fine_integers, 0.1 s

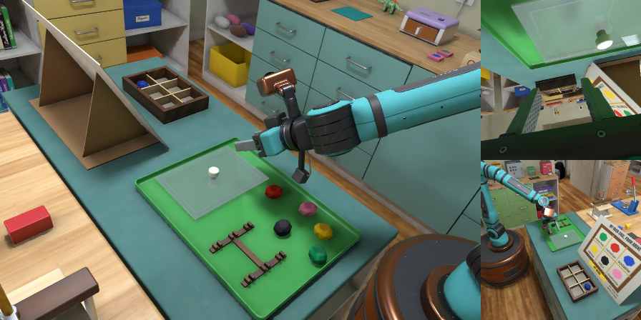R 704 -244 99, 45 -65 -61, 82 57 1, 54. Base. Camera 910 406 600, -22 -74 -63, -98 18 12
70448,-24403,9903,10612,20190,-5103,5421,0,0,0

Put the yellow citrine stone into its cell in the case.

66366,-18066,9961,10894,21004,-4722,5421,0,-4,0
